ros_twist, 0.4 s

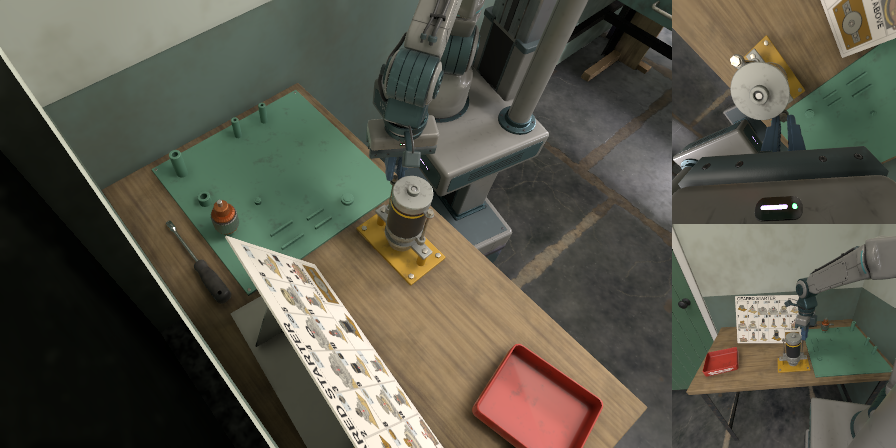R 355 268 185, 0 0 -100, 94 -34 0, 9. Camera 701 711 910, -24 -46 -86, -90 44 1

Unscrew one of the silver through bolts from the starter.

twist: {linear: {x: 0.012, y: 0.001, z: 0.000}, angular: {x: -0.01, y: 0.00, z: 2.01}}
gripper: {position: 0.000}
